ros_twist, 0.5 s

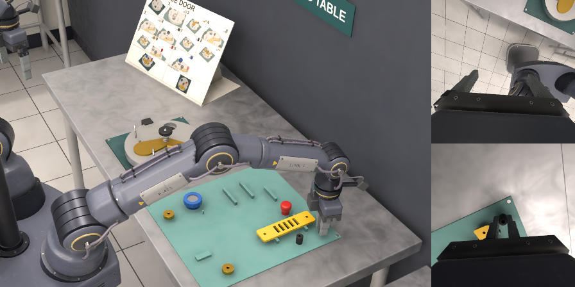R 587 -490 20, 1 0 -100, -57 -82 0, 17. L 218 311 309, 0 0 -100, 0 -100 0, 110. Base. Camera -436 -1137 1172, 56 57 -60, 72 -70 1

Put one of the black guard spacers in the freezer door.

right_twist: {linear: {x: -0.004, y: 0.021, z: 0.071}, angular: {x: 0.00, y: 0.00, z: -0.04}}
right_gripper: {position: 0.011}
left_twist: {linear: {x: 0.000, y: 0.000, z: 0.000}, angular: {x: 0.00, y: 0.00, z: 0.00}}
left_gripper: {position: 0.110}
cmd_vel: {linear: {x: 0.000, y: 0.000}, angular: {z: 0.000}}
